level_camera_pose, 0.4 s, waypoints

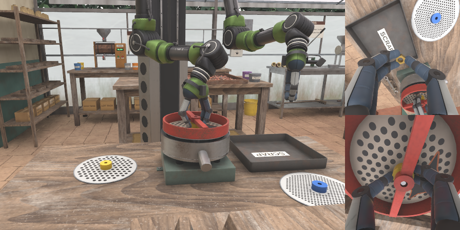R 75 245 816, 0 100 0, 86 0 51, 29, tips 0 -23 144, 12 23 146, -12 23 146. L 396 157 833, 0 100 1, -35 0 -94, 7, tips 0 12 145, 12 -13 146, -12 -12 146. Base. Camera 1189, 0 26 97, 100 0 0
R519561454500600500586500551029t500500500i500500500m500500500 L599539458500600501465500406007t500500500i500500500m500500500 B500500500

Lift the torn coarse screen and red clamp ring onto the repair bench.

R519557454500600500586500551014t500525489i500478492m500478492 L599539458500600500465500406000t500493497i500506498m500506498
